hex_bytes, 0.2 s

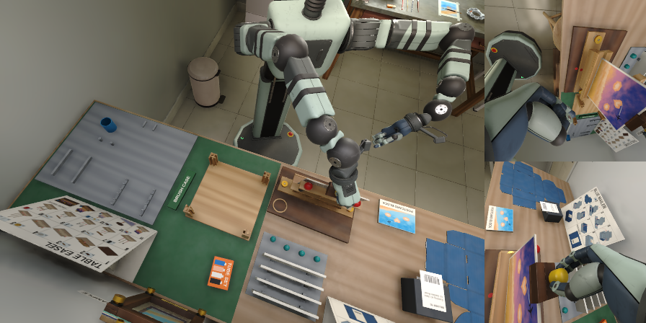R 314 648 200, 10 96 25, 41 19 -89, 18, tips 13 23 104, 20 53 105, 5 54 105, -9 36 47. L 483 679 380, -87 2 -49, 11 -97 -23, 0, tips 18 -37 68, 14 -40 105, 5 -37 63, -8 -34 56. Base. Camera 962, 3 91 42, 100 -3 0

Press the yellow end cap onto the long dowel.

8017FD80C800800800FA58238A17927F47AD7CB7F57B27D2800800800800800800800800800FFF800800800800800800800800800800800800800800800
